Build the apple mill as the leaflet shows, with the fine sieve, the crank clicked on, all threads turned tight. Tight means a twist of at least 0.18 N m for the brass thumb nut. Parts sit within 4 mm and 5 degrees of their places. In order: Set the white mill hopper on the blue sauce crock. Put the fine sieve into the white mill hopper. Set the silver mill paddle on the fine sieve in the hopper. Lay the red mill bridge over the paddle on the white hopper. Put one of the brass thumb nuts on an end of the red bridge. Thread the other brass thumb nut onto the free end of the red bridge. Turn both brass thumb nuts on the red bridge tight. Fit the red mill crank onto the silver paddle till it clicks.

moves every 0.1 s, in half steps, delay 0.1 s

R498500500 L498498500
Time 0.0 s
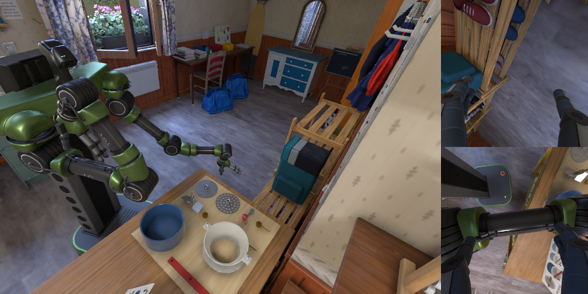C538 R393621389500600500596500473126t500425646i512574647m488574647e439645377 L539771519548588504415545528126t500575645i512426647m488426647e441705509

R498496500 L498496500
R498490500e500494500 L498488500e504488501
R496480499e500484500 L498478500e504478501
R496470499e500474500 L498468500e504466501
R496462499e500466500 L498460500e504456501
R496452499e500456500 L498450500e502450500
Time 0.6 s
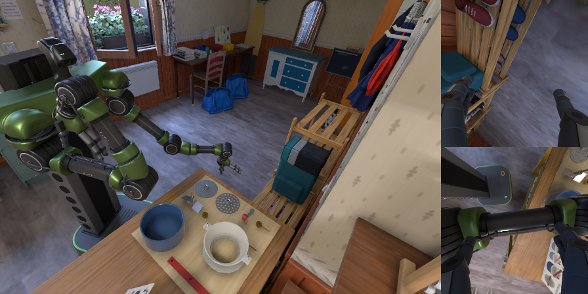C538 R393618389500600500596500473126t500425646i512574647m488574647e439641377 L539768519548588504415545528126t500575645i512426647m488426647e441701509

R498442500e500446500 L498440500e502446500
R498436500e500440500 L498434500e502446500
R498440500e500444500 L498438500e502446500
R496444499e500450500 L498444500e504446501
R496448499e500452500 L498446500e504446501
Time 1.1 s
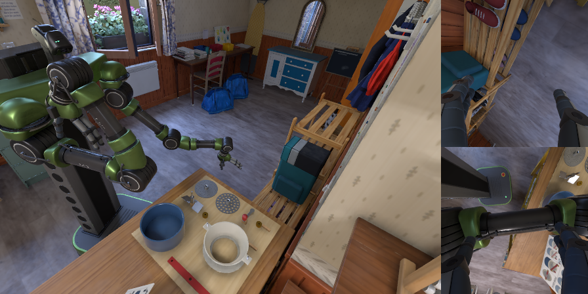C538 R393606389500600500596500473126t500425646i512574647m488574647e439628377 L539755519548588504415545528126t500575645i512426647m488426647e441690509

R496450499e500454500 L498448500e504446501
R498450500e500454500 L498446500e504446501
R498450500e500456500 L498448500e504446501
R498450500e500456500 L498450500e504446501
R496448499e500452500 L498448500e502446500
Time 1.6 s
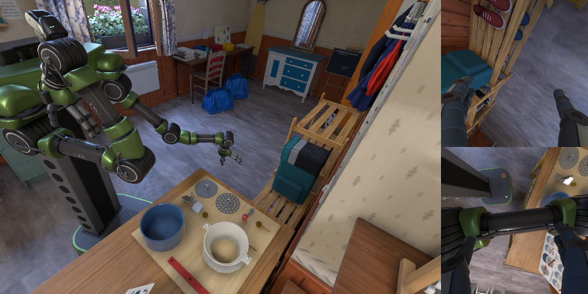C538 R393595389500600500596500473126t500425646i512574647m488574647e439618377 L539744519548588504415545528126t500575645i512426647m488426647e441679509

R496448499e500454500 L498446500e502446500
R496450499e500454500 L498446500e502446500
R496452499e500456500 L498448500e504446501
R498452500e500456500 L498450500e504446501
R498450500e500456500 L498450500e504446501
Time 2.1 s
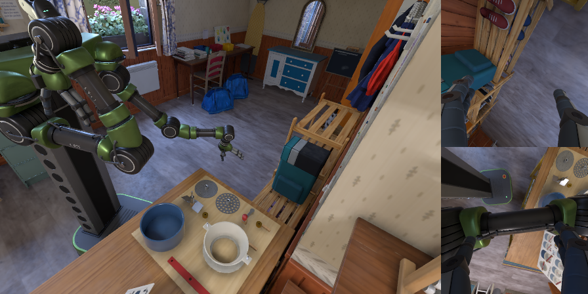C538 R392584389500600500596500473126t500425646i512574647m488574647e439607377 L539734519548588504415545528126t500575645i512426647m488426647e441669509

R498448500e500452500 L498448500e502446500
R496448499e500454500 L498448500e502446500
R496450499e500456500 L496448499e504446501
R496450499e500454500 L496448499e504444499
R496446499e500452500 L498444500e504444499
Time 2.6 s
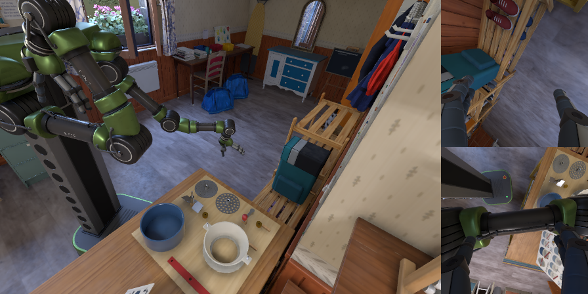C538 R393573389500600500596500473126t500425646i512574647m488574647e439596377 L539723519548588504415545528126t500575645i512426647m488426647e441658509

R498450500e500454500 L498448500e504444499
R498448500e500454500 L498446500e504444499
R498450500e500454500 L498446500e504444501
R496446499e500452500 L498444500e504444501
R496448499e500452500 L498446500e504444501
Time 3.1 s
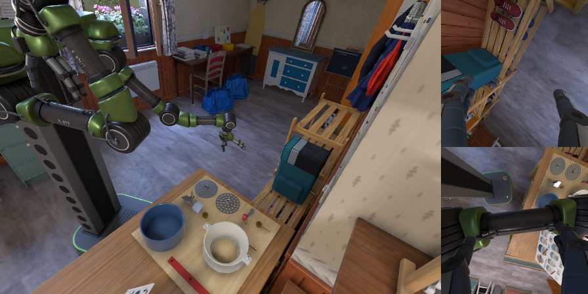C538 R393562389500600500596500473126t500425646i512574647m488574647e439585377 L539712519548588504415545528126t500575645i512426647m488426647e441647509

R496448499e500452500 L498446500e504444499
R496452499e498456500 L496450499e504444499
R496458499e498464500 L498456500e504442499
R496468499e498474500 L496466499e504452499
R498478500 L498478500e504466499
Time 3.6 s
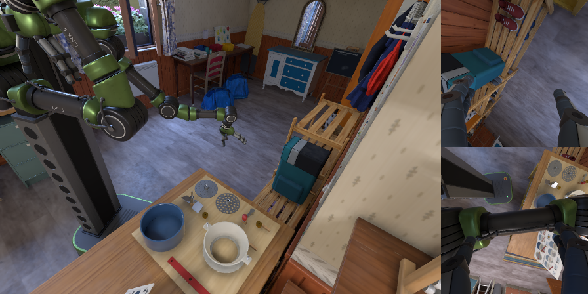C538 R393552389500600500596500473126t500425646i512574647m488574647e439576377 L539702519548588504415545528126t500575645i512426647m488426647e441636509

hold
hold
hold
R496498499
B504501495
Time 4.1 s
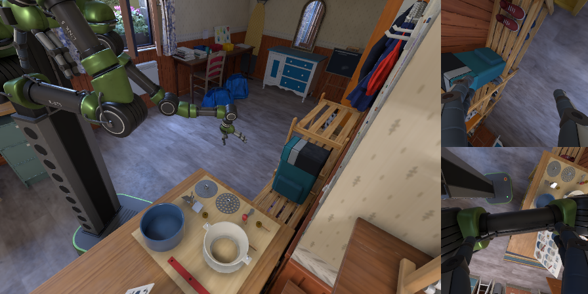C538 R393550389500600500596500473126t500425646i512574647m488574647e439575377 L539700519548588504415545528126t500575645i512426647m488426647e441634509

B512504483
B522508467
B532511454
B540513443
B546514436
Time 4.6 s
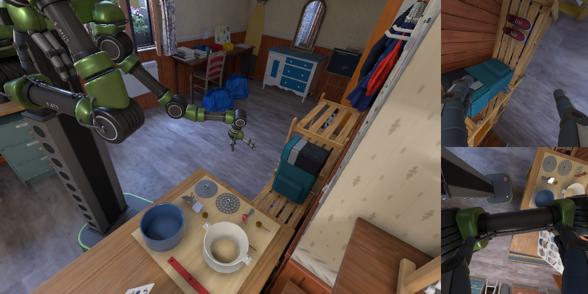C538 R396550384500600500592500461126t500425646i512574647m488574647e441575366 L559700494548588497420545539126t500575645i512426647m488426647e461634496

B548515432
B547515432
B544514436
B538512444
B531509456
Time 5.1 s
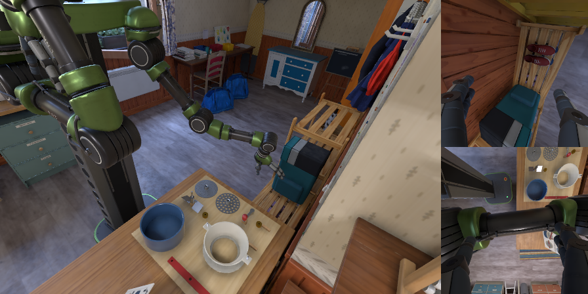C538 R403550372500600500580500440126t500425646i512574647m488574647e441574344 L587701440546588486431545557126t500575645i512426647m488426647e491634467

B521507469
B510504485
hold
hold
hold
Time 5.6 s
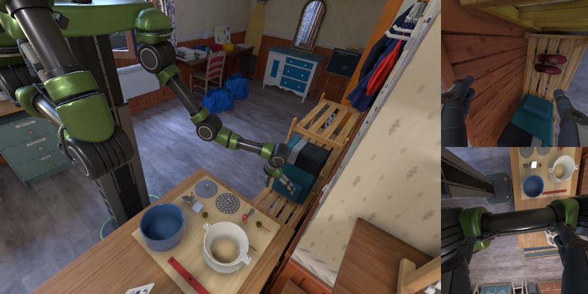C538 R403550370500600500576500436126t500425646i512574647m488574647e441574339 L591700427545588484434545561126t500575645i512426647m488426647e497635459

hold
hold
hold
hold
hold
